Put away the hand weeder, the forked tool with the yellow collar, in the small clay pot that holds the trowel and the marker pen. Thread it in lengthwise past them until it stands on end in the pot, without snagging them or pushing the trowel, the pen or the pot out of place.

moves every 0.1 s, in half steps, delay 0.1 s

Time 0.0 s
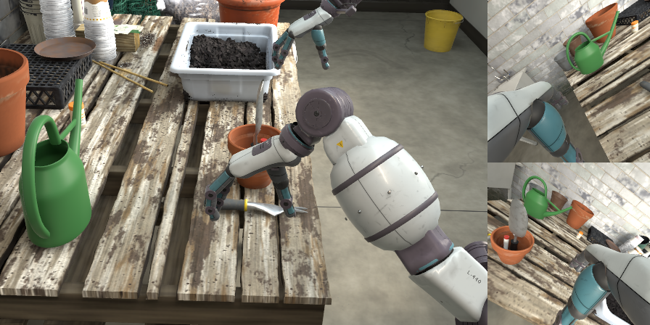C531 R544658649500600500400500503119t521486652i530630654m506630655e671569694 L504661470500600500600500498119t522514652i530370654m506370654e604671409

hold
L499502503500502500500t500497501i500503501m500504500
L496504509500506500500t500493501i500507501m500507500
L492510523500512500500t500490501i500510501m500510500
L489516536500518500500t500490500i500510500m500510500
L488522551500526500500t500490500i500509500m500511500
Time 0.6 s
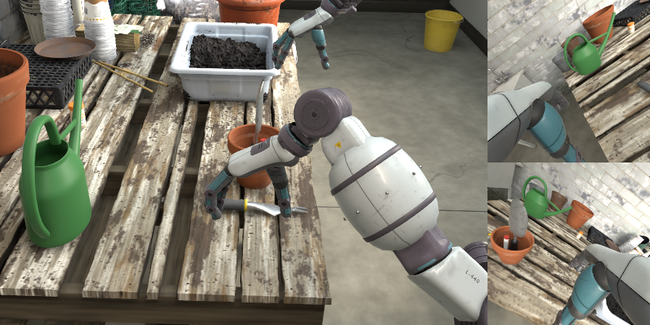C531 R544658649500600500400500503119t521486652i530630654m506630655e671569694 L503663473500600500600500492105t522505653i530380655m506379654e603671411

L486526561500534500500t500490500i500510500m500511500
L488528567500538500500t500489500i500510500m500511500
L488526567501538502500t500489500i500510500m500510500
L490526568503540501500t500489500i500510500m500510500
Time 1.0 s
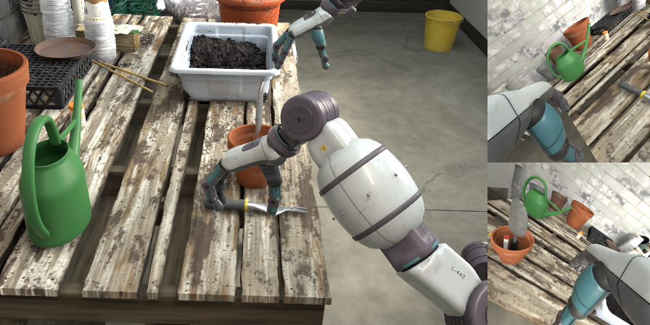C531 R544658649500600500400500503119t521486652i530630654m506630655e671569694 L500668485501600499595499469078t522491653i530393655m506393654e599673416

L493526564503540501500t500490500i500511500m500511500
L496524565500540500500t500491500i500505500m500505500
L495524563500538500500t500498500i500504500m500505500
L497524566501538502500t500498500i500503500m500503500
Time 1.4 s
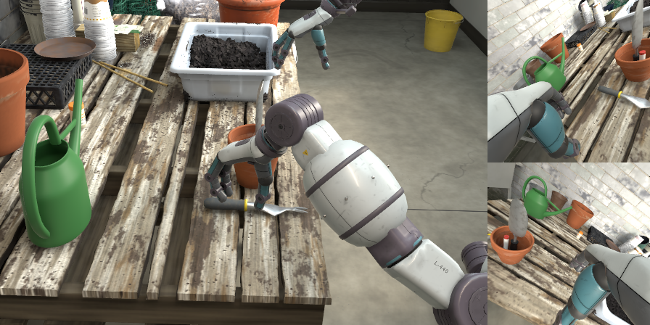C531 R544658649500600500400500503119t521486652i530630654m506630655e671569694 L499673498500600499583499444056t522480653i530404655m506403655e596674423

L497528564503538501500t500501500i500502500m500501500
L497528564502540499500t500492499i500507499m500503499
L498528561500540500500t500499500i500501500m500501500
L497530564500540500500t500497500i500502500m500501500
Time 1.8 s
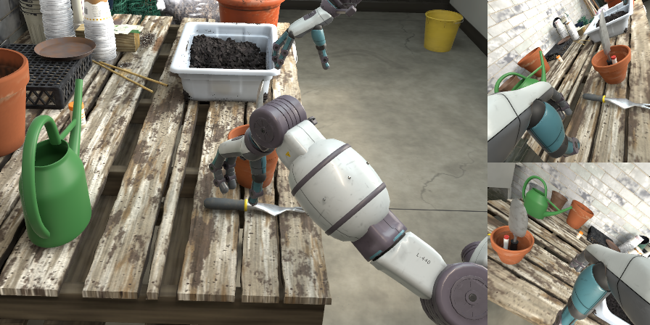C531 R544658649500600500400500503119t521486652i530630654m506630655e671569694 L498679511500600499564499423048t522476653i530409654m506407654e592675431

L496530562501538502500t499501500i500498500
L496534565502538499500
L496536565502538499500t500501500
L496538565500540500500
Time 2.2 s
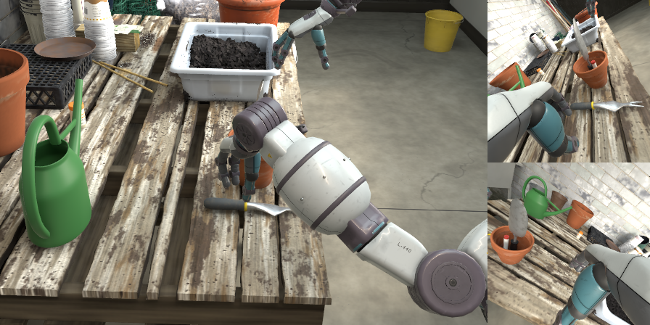C531 R544658649500600500400500503119t521486652i530630654m506630655e671569694 L497685524500600500541500409049t521476653i530407655m506407654e587675441

L494542566500540500500
L491544565500538500500
L489548566500538500500
L489546562501534502500
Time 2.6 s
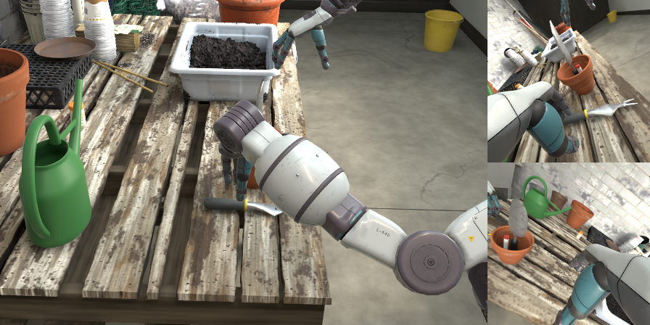C531 R544658649500600500400500503119t521486652i530630654m506630655e671569694 L496694537500600500514499401050t521477653i530407655m506407654e582674453

L490542554501530502500
L492532539500522500500
L494522526500514500500
L496510514500508500500
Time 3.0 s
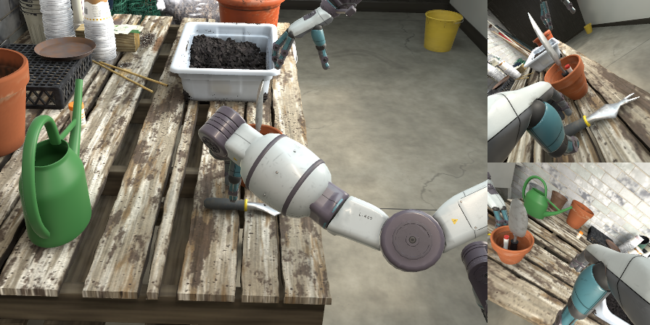C531 R544658650501600500400501503119t521486652i530630654m506630655e671569694 L494702547500600500495500400050t522477653i530407655m506407654e579672464

hold
L498500501
hold
hold
L501502506t500498500i500502500m500502500
